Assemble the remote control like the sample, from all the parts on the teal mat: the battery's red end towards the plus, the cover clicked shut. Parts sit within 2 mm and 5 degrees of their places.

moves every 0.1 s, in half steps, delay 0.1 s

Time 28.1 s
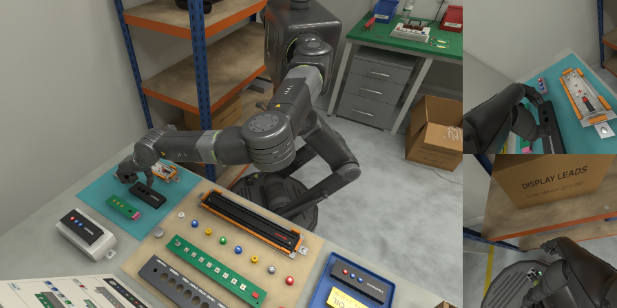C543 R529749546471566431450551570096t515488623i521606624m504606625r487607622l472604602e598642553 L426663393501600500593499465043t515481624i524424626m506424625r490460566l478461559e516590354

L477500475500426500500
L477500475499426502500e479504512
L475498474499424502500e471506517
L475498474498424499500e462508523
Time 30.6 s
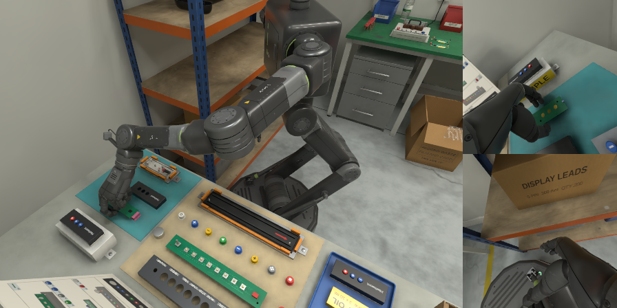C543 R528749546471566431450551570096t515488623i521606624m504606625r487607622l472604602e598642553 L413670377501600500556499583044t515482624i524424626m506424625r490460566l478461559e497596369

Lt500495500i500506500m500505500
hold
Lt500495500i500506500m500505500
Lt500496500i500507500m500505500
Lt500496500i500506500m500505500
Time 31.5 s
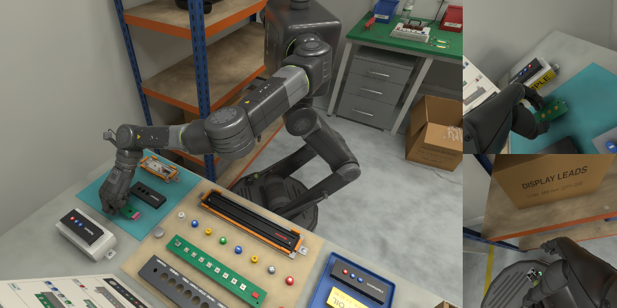C543 R528749546471566431450551570096t515488623i521606624m504606625r487607622l472604602e598642553 L413669377501600500556499583028t515476625i524435626m506434625r490460566l478461559e497596369

Lt501489498i499506499m500501499r500499498l501500498
Lr500500497
L497498501t501492498m500502499l501499497
L498496499r500500497
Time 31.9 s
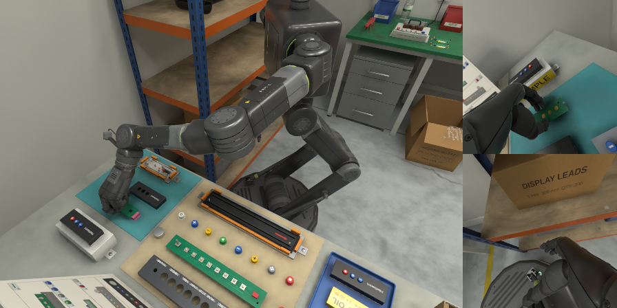C543 R529749546471566431450551570096t515488623i521606624m504606625r487607622l472604602e598642553 L413669377501600500556499583020t515471624i523438625m506435625r490460564l479461558e497596369

L498490499r500500497l500500498
L505474510l500500498
L512456527r500500497l500500498
L526456558l500499498
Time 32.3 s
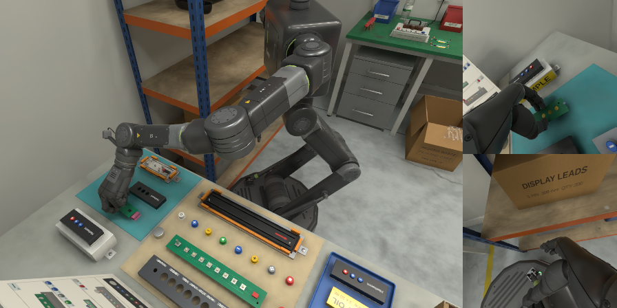C543 R528749546471566431450551570096t515488623i521606624m504606625r487607622l472604602e598642553 L413667377501600500556499583019t515471623i523438625m507435625r491460561l479460555e497595368

L540474586l500499498
L551492607500500500500r499499499e491496507
L554498612l500499499e484498516
L556500613e478502522
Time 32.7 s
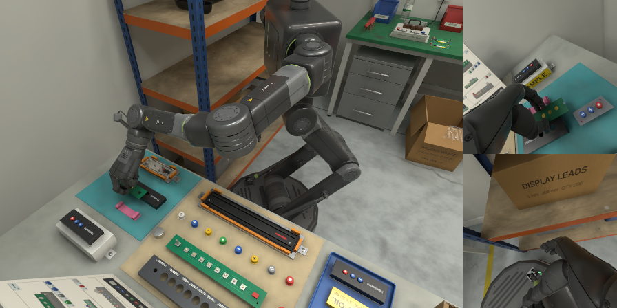C543 R529749546471566431450551570096t515488623i521606624m504606625r487607622l472604602e598642553 L420662391500600500556500583019t515471623i523438625m507435625r490460559l479459553e497593368

L556500613r500499499e473508529
L547508597e472512531
L534512573r500498499
L520516541
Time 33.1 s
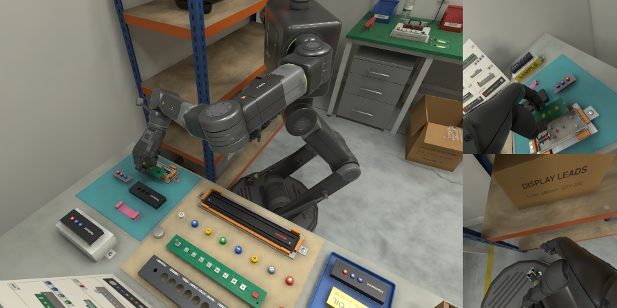C543 R528749546471566431450551570096t515488623i521606624m504606625r487607622l472604602e598642553 L431662412500600500556500583019t515471623i523438625m507435625r490459558l478459552e493594372

hold
L499502504
hold
hold
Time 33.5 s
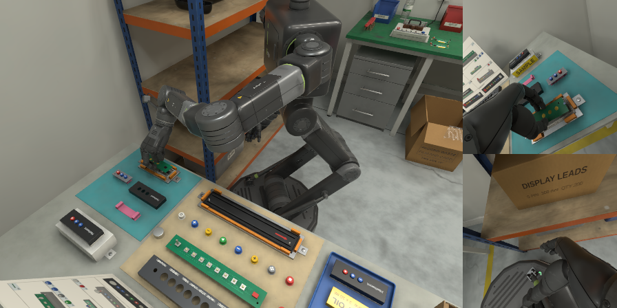C543 R528749546471566431450551570096t515488623i521606624m504606625r487607622l472604602e598642553 L434664417500600500556500583019t515471623i523438625m507435625r490457557l478458552e491596375

L498504499502494501500
L496508499501490503500
L498512499
L498512499
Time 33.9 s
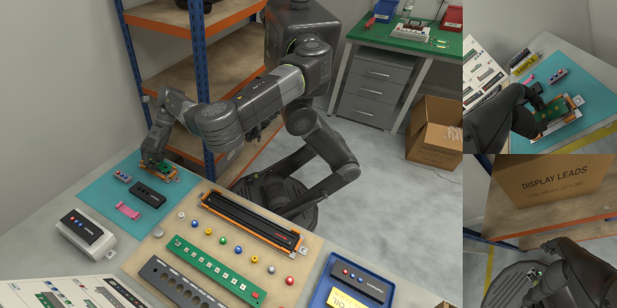C543 R529749546471566431450551570096t515488623i521606624m504606625r487607622l472604602e598642553 L434664417500600501553500585019t515471623i523438625m507435625r490457557l478458552e491597375

L498510499
L498508499
L498508499
hold
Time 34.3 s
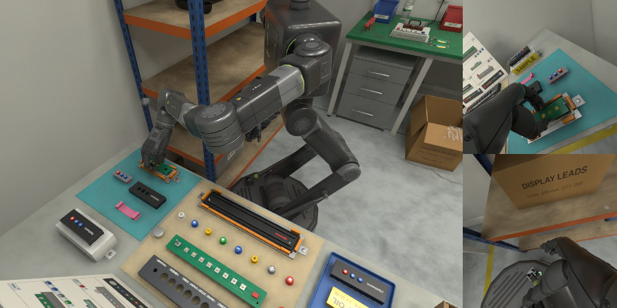C543 R528749546471566431450551570096t515488623i521606624m504606625r487607622l472604602e598642553 L434666417499600501553500585019t515471623i523438625m507435625r490457557l478458552e491598376

L498504499
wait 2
Lt500497500i500501500m500501500r500501501
Lt500502500i500496500m500497500r500500502l501502502
Lt500506501i501491501m500493501r500502506l500501503
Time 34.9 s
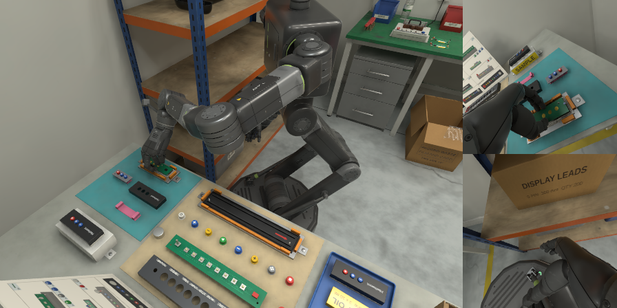C543 R529750546471566431450551570096t515488623i521606624m504606625r487607622l472604602e598642553 L434667417499600501552500585019t515471623i523439625m507435624r490457557l478458552e491598376

Lt500508501i501489501m500492501r500501504l501502506
Lt500509502i500491501l500501505
Lt500507501i500496500r500500502
Lt500503500r500500502l500500502
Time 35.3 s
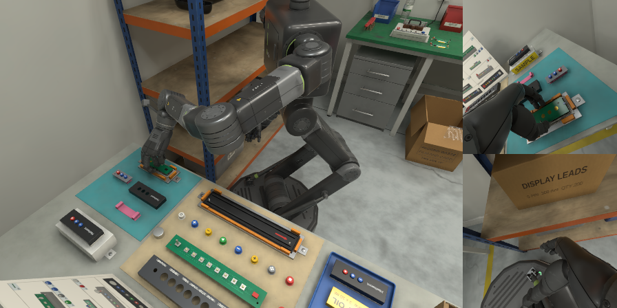C543 R528750546471566431450551570096t515488623i521606624m504606625r487607622l472604602e598642553 L434667417499600501552500585037t515479625i524428626m507428625r490459562l479461558e491598376

Lt500500499r500500502
L497498501t500498500r500500502
hold
L497496501t500499500
Lr500501501
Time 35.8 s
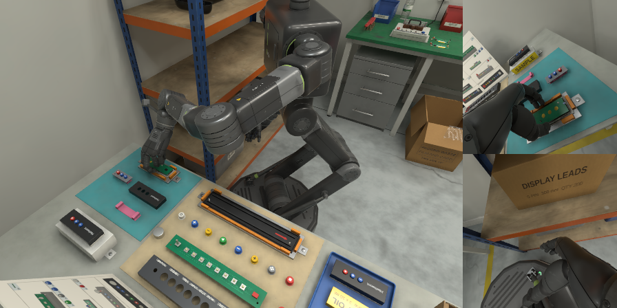C543 R528749546471566431450551570096t515488623i521606624m504606625r487607622l472604602e598642553 L434667417499600501552500585037t515479625i524427625m507427625r490459565l478461560e491598376

L498492499
L498486499
L491480497
L477480492
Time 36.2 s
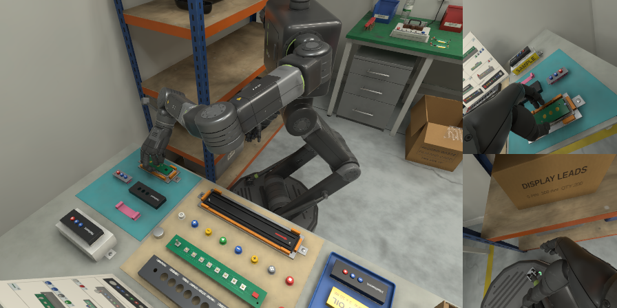C543 R529749546471566431450551570096t515488623i521606624m504606625r487607622l472604602e598642553 L433664417499600501552500585037t515479624i524427625m507427625r490460566l478461560e491597375

L452484485
L427492479500502500500e483488519
L410496473500504500500
L404498471498506499500
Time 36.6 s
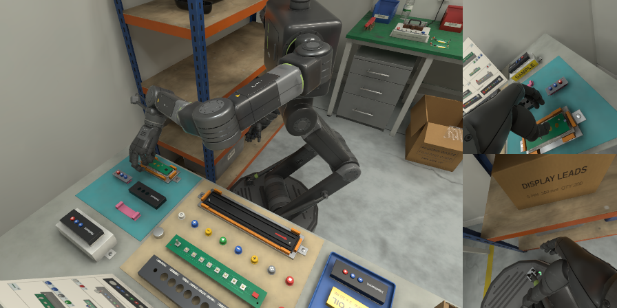C543 R529749546471566431450551570096t515488623i521606624m504606625r487607622l472604602e598642553 L424663414499600501553500585037t515479624i524427625m507427625r490460566l478461560e489596377

L408500472
L416500475500504500500
L439502481500502500500
L467500491
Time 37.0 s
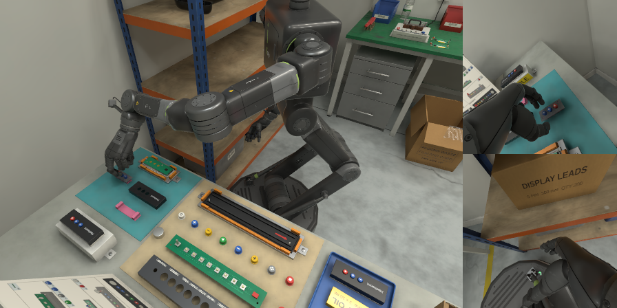C543 R528750546471566431450551570096t515488623i521606624m504606625r487607622l472604602e598642553 L406662408501600500555499583037t515479624i524427625m507427625r490460566l478461560e484596385

hold
hold
L500500500
hold
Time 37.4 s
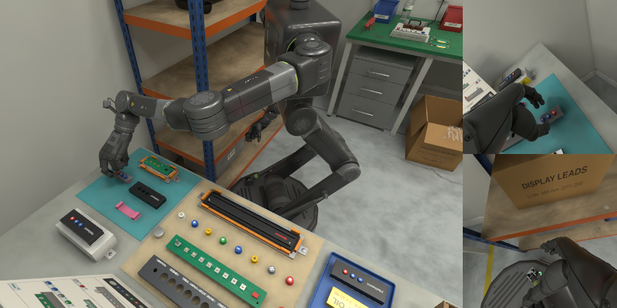C543 R528749546471566431450551570096t515488623i521606624m504606625r487607622l472604602e598642553 L405662408500600500555500583037t515479624i524427625m507427625r490460566l478461560e483596386

hold
hold
L500502500
hold
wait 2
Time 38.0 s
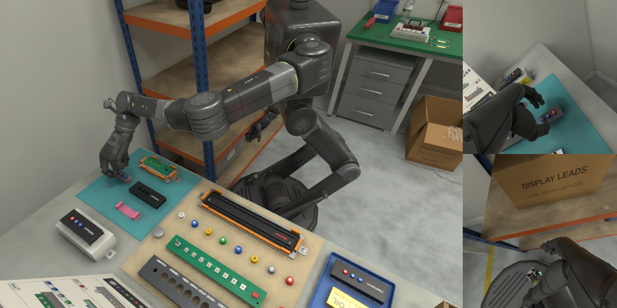C543 R528750546471566431450551570096t515488623i521606624m504606625r487607622l472604602e598642553 L405663408500600500555500583037t515479624i524427625m507427625r490460566l478461560e483596386

L498514499
L496526499e498506506
L498532499
L498524499500502500500
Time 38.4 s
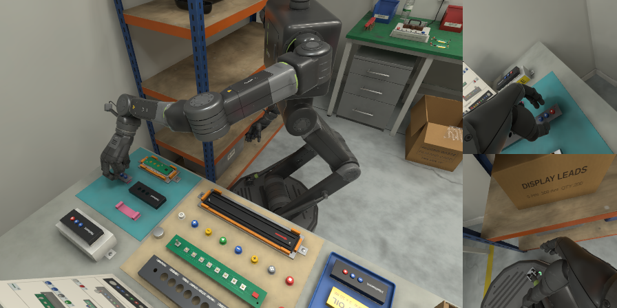C543 R528750546471566431450551570096t515488623i521606624m504606625r487607622l472604602e598642553 L405667408500600500556500583037t515479624i524427625m507427625r490460566l478461560e483597387

L498518499
L498514499
hold
hold
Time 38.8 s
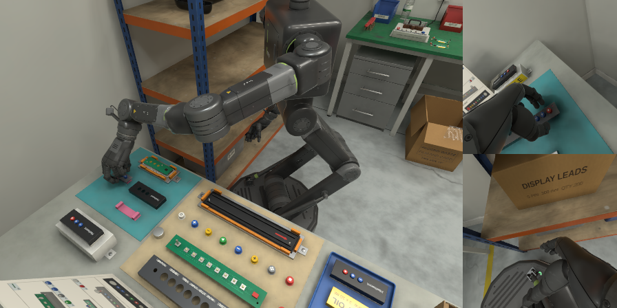C543 R528749546471566431450551570096t515488623i521606624m504606625r487607622l472604602e598642553 L405669408500600500556500583037t515479624i524427625m507427625r490460566l478461560e483599387

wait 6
Lt500495500i500505500m500505500
hold
Li500505500m500505500
Lt500496500i500505500m500505500
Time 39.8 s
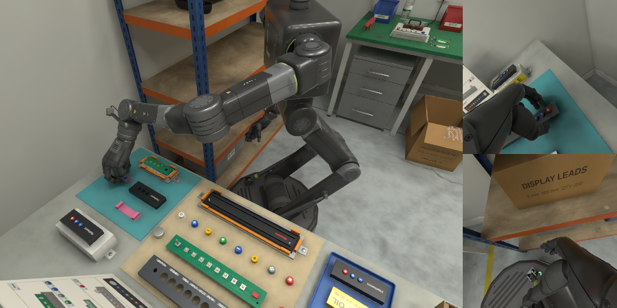C543 R528749546471566431450551570096t515488623i521606624m504606625r487607622l472604602e598642553 L405669408500600500556500583030t515476624i524431625m507431625r490460566l478461560e483599387

Lt500496500i500505500m500505500
Lt500496500i500505500m500505500
Lt499500500i500501500m500501500
L499500502t500496499i499502499m500502499r500500499l500500499
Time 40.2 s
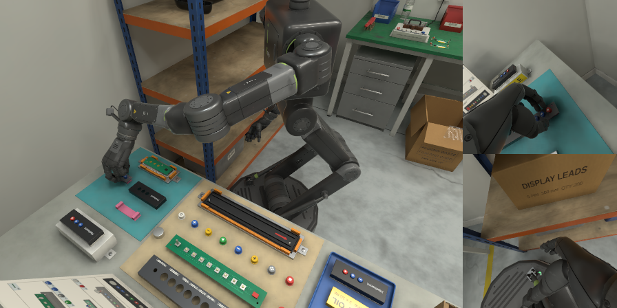C543 R528749546471566431450551570096t515488623i521606624m504606625r487607622l472604602e598642553 L405669408500600500556500583023t515473625i524435626m507436626r490460566l478461560e483599387

Lt501493498i499503499m500503498r500500497l501500497
hold
L498498499t501493499i500504500m499504499r500500497
L498498499i500503499r500500497l501500498
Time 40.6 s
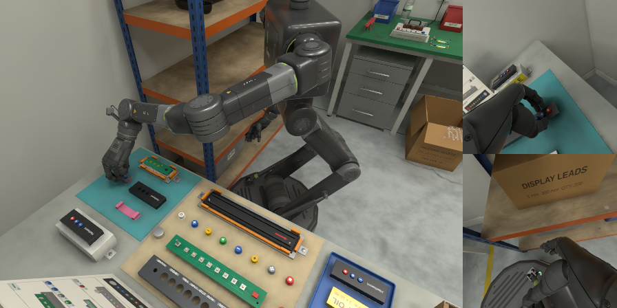C543 R528749546471566431450551570096t515488623i521606624m504606625r487607622l472604602e598642553 L405669408500600500556500583015t516468623i523438625m507438624r490460563l479461557e483599387

L498494499l500500498
L500490500t500497499m500502499r500500497l500500498
L506478502l500500498
L514462507r500499498l500499498
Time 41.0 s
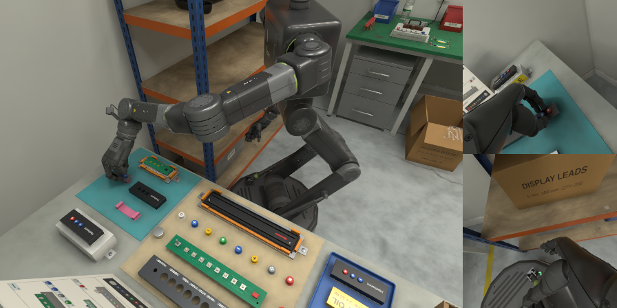C543 R528750546471566431450551570096t515488623i521606624m504606625r487607622l472604602e598642553 L405668408500600500556500583014t516468624i523440624m506438625r490460561l479461555e483598387

L536458517500498500500r500499498
L566470529l500499499e518482468
L590490540500496500500r500499499l500499499e520490467
L599498543e521498469
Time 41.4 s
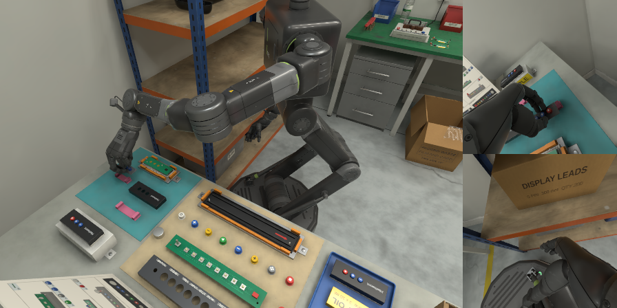C543 R528749546471566431450551570096t515488623i521606624m504606625r487607622l472604602e598642553 L412662411500600500556500583014t516468623i523440624m506438625r490459558l479460553e485595383

L586504539501496498500r499499499e515506480
L564512529r499499499e510508489
L538518518
L518512509
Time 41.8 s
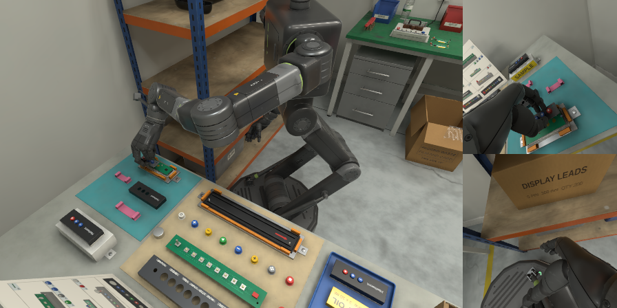C543 R529749546471566431450551570096t515488623i521606624m504606625r487607622l472604602e598642553 L429662419499600500554500584014t516468623i523440624m506438625r490458557l478459552e489596378

hold
L498500499
hold
hold
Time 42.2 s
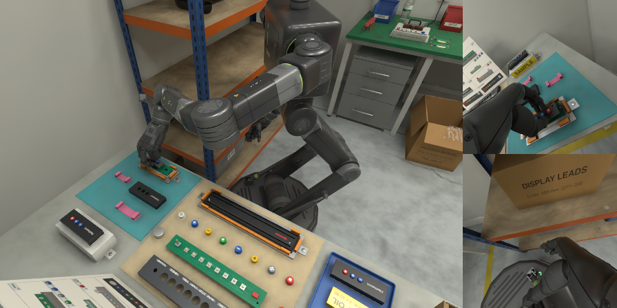C543 R528749546471566431450551570096t515488623i521606624m504606625r487607622l472604602e598642553 L431663419500600500554500584014t516468623i523440624m506438625r490458557l478459552e489596378

L498504499500502500500
L498508499501504503500
L498512499
L498510499
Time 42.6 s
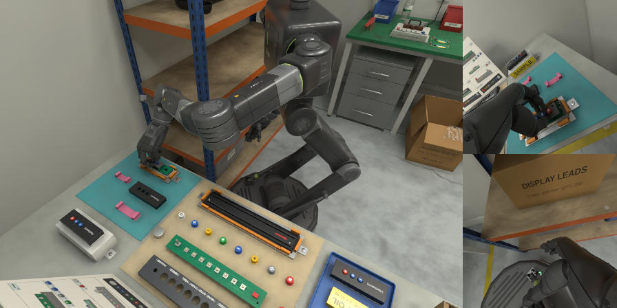C543 R528750546471566431450551570096t515488623i521606624m504606625r487607622l472604602e598642553 L431664419499600501555500583014t516468623i523440624m506438625r490458557l478459552e489597378

L496508501
L497506501
L498506499
L498506499
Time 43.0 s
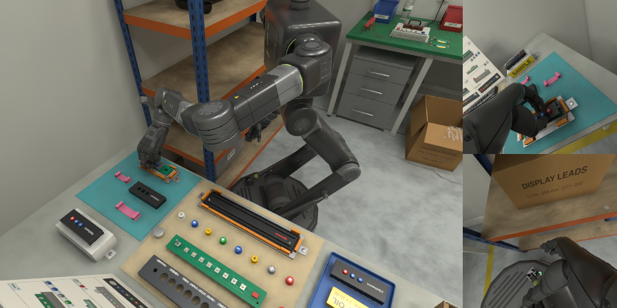C543 R528749546471566431450551570096t515488623i521606624m504606625r487607622l472604602e598642553 L430666419499600501555500583014t516468623i523440624m506438625r490458557l478459552e489598378

L498504499
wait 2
Lt500499500i500498501m500500499r500500501
Lt500507501i501490502m500492501r500501504l500500502
Lt500517501i501482501m500484501l501502505
Lt500520501i500481500m500482501r500501507l500501504
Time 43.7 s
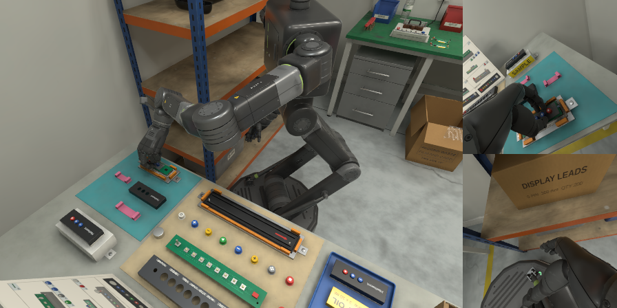C543 R529750546471566431450551570096t515488623i521606624m504606625r487607622l472604602e598642553 L430666419499600501555500583020t515469624i524435626m506434625r490459559l478459553e489598378

L500500500t500519500
Lt500508500r500500504l500500502
Lt500502500i500498500
hold
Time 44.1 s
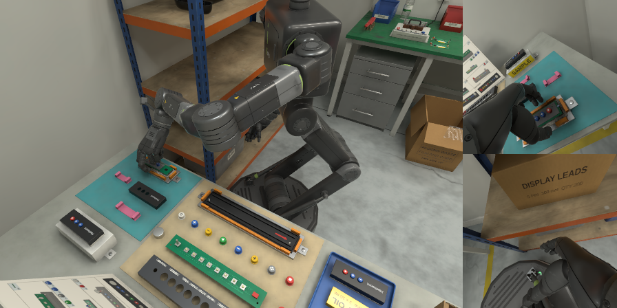C543 R528749546471566431450551570096t515488623i521606624m504606625r487607622l472604602e598642553 L430667419499600501555500583055t515489624i523419625m506419625r490460565l478460557e489598378

Ll501500501
hold
L498498499
Ll500501501
L498494499
L498486499
L498484489
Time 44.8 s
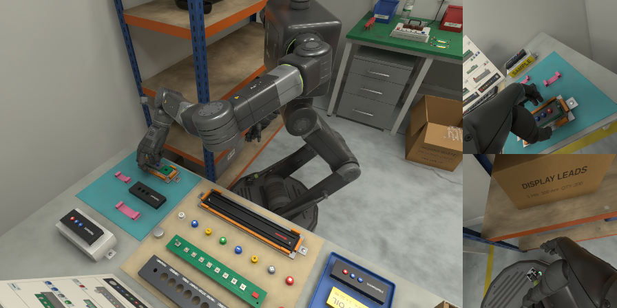C543 R528749546471566431450551570096t515488623i521606624m504606625r487607622l472604602e598642553 L430666419499600501555500583055t515488624i524419625m506419625r490459566l478461559e489597377

L498490470
L496498444
L497500423e536486458
L498500408499502497500e543482451
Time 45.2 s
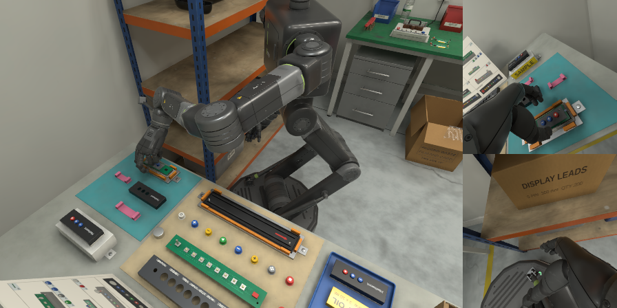C543 R528750546471566431450551570096t515488623i521606624m504606625r487607622l472604602e598642553 L430664412499600501555500583055t515488624i524419625m506419625r490459566l478461559e494596372

L498498402e546484453
L496500401t499496500e548490455
L496500414e542490464
L498500438
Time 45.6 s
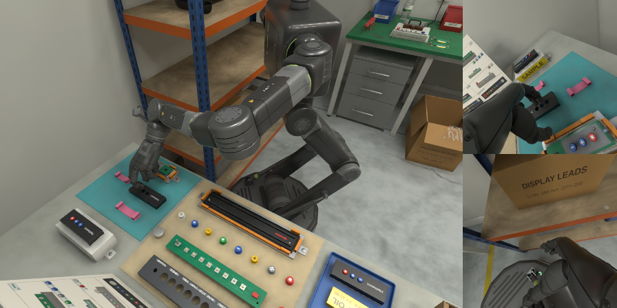C543 R529749546471566431450551570096t515488623i521606624m504606625r487607622l472604602e598642553 L430664396500600501556500583055t515488624i524419625m506419625r490459566l478461559e500594365

L498498470
L499500491
hold
hold
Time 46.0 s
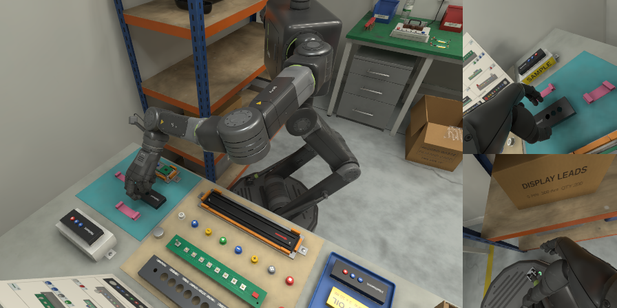C543 R528750546471566431450551570096t515488623i521606624m504606625r487607622l472604602e598642553 L430664388500600500556500583054t515488624i524419625m506419625r490459566l478461559e504593362

hold
L499514504498502499500
L499526504
L499532504
L497526501500502500500
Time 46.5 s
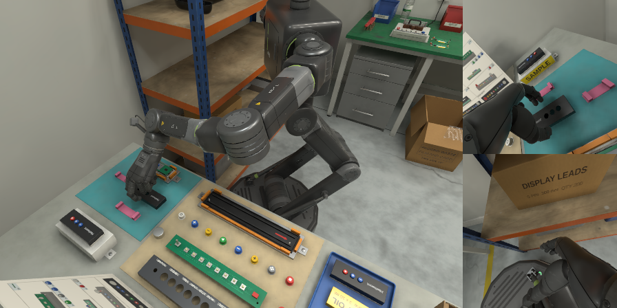C543 R529749546471566431450551570096t515488623i521606624m504606625r487607622l472604602e598642553 L430666388500600500557500582054t515488624i524419625m506419625r490459566l478461559e504594363

L497518501
L498514499
hold
hold
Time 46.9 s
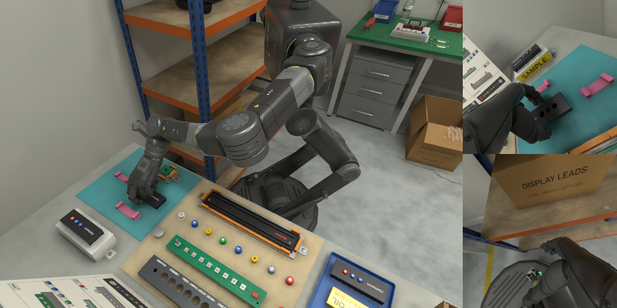C543 R528749546471566431450551570096t515488623i521606624m504606625r487607622l472604602e598641553 L430670388500600500557500582054t515488624i524419625m506419625r490459566l478461559e503596363

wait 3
Lt500495500i500505500m500505500
hold
Li500505500m500505500
Lt500496500i500505500m500505500
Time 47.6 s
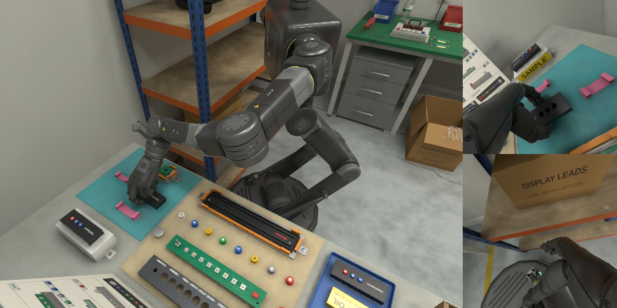C543 R529749546471566431450551570096t515488623i521606624m504606625r487607622l472604602e598642553 L430671388500600500557500582048t515485625i524422625m506422625r490459566l478461559e503596363

Lt500496500i500504500m500505500
Lt500496500i500504500m500505500
Lt501492499m500503499
Lt502473493i499512498m500512496r500500498l501499498
Lt505456483i498521494m499520492r500500497
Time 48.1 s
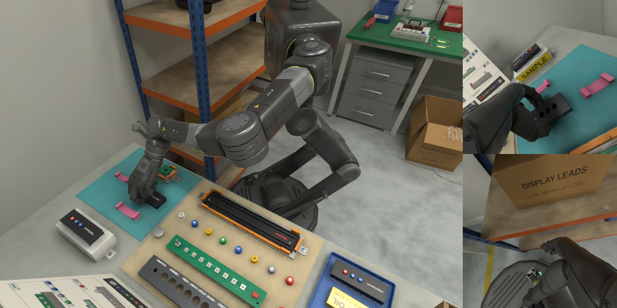C543 R528749546471566431450551570096t515488623i521606624m504606625r487607622l472604602e598642553 L430671388500600500557500582041t515483625i524426625m506427626r490459566l478461559e503596363

Lt505452479i497524492m499523490l501499497
L499496502t505452478i497527491m499526489r500500497l501500497
L499490502r500500497
L498472506l500500498
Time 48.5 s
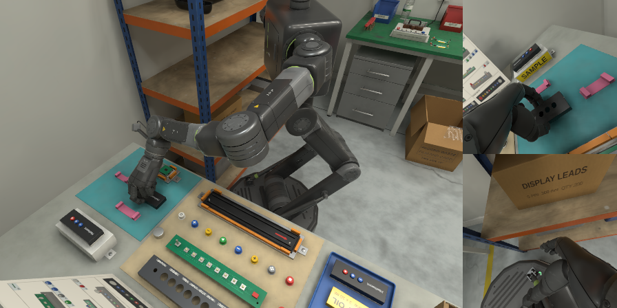C543 R528749546471566431450551570096t515488623i521606624m504606625r487607622l472604602e598642553 L430671388500600500557500582038t515479624i523427625m506427625r490459563l479460556e503596363

L499450510r500500497l500500498
L502442537
L508456573500498500500r500499497l500499498e472484520
L510476605e453494538
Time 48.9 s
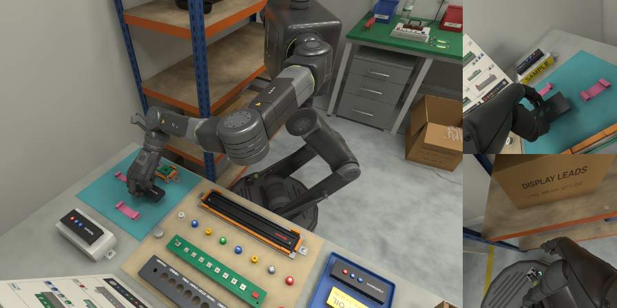C543 R528749546471566431450551570096t515488623i521606624m504606625r487607622l472604602e598641553 L431663390500600500557500582037t515479624i523427625m506427625r490460560l479460554e504593363

L513492615e444504550
L510500605r500499498l500499498e448510552
L509508582501498498500
L506510551
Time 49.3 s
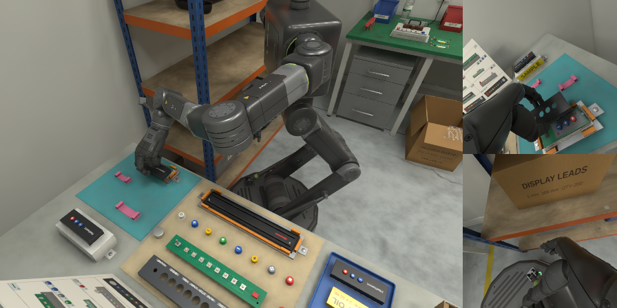C543 R528750546471566431450551570096t515488623i521606624m504606625r487607622l472604602e598642553 L433660410500600500557501582037t515479624i523427625m506427625r490459558l478459552e494593371

L502508524
Lr500499499
hold
hold
